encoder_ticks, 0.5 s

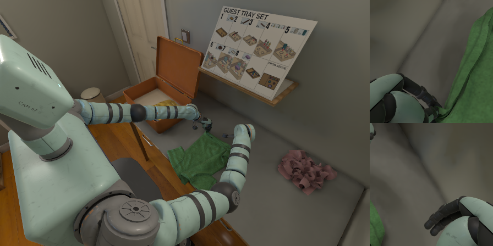R joints 51 19 -30 56 53 -65 25, 636 -130 109, 0 0 -100, 94 35 0, 31, tips 12 17 104, 18 61 105, 4 61 105. L joints 54 14 -44 38 58 -44 13, 624 98 28, 0 0 -100, -91 42 1, 0, tips 13 -46 100, 18 -50 106, 4 -35 99. Torso joints 344. Base. Camera 92 -378 836, 42 55 -72, 75 -66 -7
2629,2267,1704,2689,2649,1310,2330,31,12,17,104,18,61,105,4,61,105,2665,2208,1542,2479,2706,1544,2201,0,13,-46,100,18,-50,106,4,-35,99,344,0,0,2048

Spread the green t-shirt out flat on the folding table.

2534,2364,1739,2877,2702,1221,2363,34,12,16,104,18,63,105,3,63,105,2666,2207,1542,2477,2707,1544,2200,0,18,-70,82,16,-21,91,4,-34,99,344,0,0,2048
